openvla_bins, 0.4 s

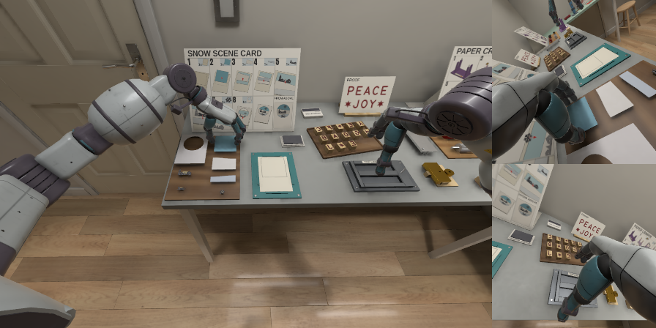R 362 -39 550, 0 63 77, 29 -74 61, 119, tips 21 -14 152, 30 130 154, 6 130 155. L -79 -92 743, 0 64 77, -100 1 -1, 70, tips 21 -13 153, 34 -103 155, 9 -103 155. Base. Head 17 51. Camera 556, 0 -64 -77

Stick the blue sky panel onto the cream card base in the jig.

128 128 128 128 128 128 255 128 128 128 128 128 128 128 128 128 129 129 129 128 128 127 149 128 128 128 128 128 128 128 128 128 128 128 128 128 128
